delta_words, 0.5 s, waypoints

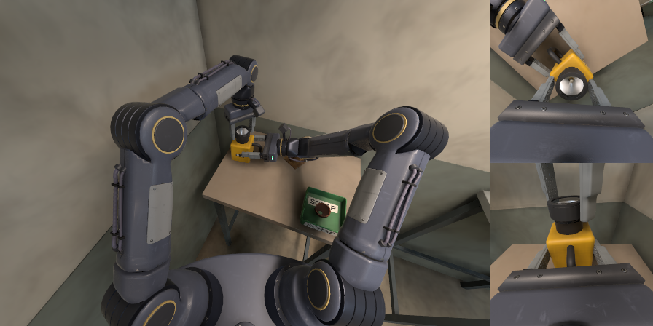R 11 525 499, -95 21 24, 25 0 97, 78. L -9 456 504, -1 100 0, -88 -1 -48, 67. Base. Camera 1408, 0 79 62, 100 0 0

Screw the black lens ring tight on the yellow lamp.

R right 0 tipaway 0 close 12 L right 0 tipaway 1 ccw 63 B500500500
